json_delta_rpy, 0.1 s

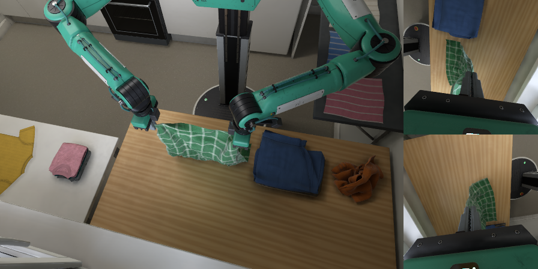R 624 -160 1181, -1 0 -100, -100 0 1, 2. L 627 164 1185, 0 0 -100, 100 1 0, 3. Base. Camera 981 189 1984, -40 -19 -90, -24 97 -9

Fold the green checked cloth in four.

{"right": {"position": {"x": 9.3, "y": 0.2, "z": -10.5}, "grip": 0.00}, "left": {"position": {"x": 10.6, "y": -0.2, "z": -10.2}, "grip": 0.06}}
